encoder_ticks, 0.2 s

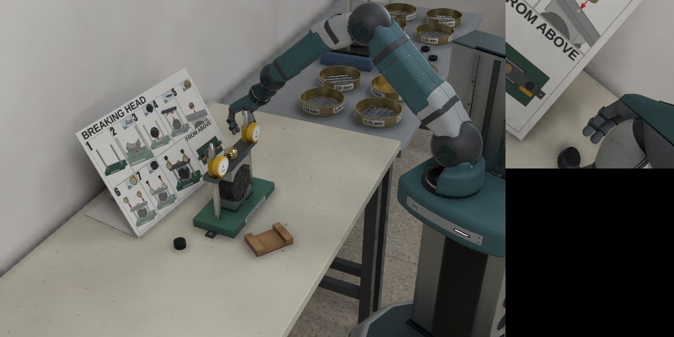R joints 79 39 93 11 0, 200 -629 52, 0 0 -100, 19 -98 0, 44, tips 15 17 124, 21 76 126, 4 76 125. Torso joints 546. Base. Camera 1176 681 1013, -51 -66 -56, -77 63 -5
2944,2492,3105,2176,2050,44,15,17,124,21,76,126,4,76,125,546,0,0,2048

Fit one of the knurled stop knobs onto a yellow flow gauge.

2944,2499,3106,2168,2049,44,14,17,124,21,76,125,4,76,125,546,0,0,2048
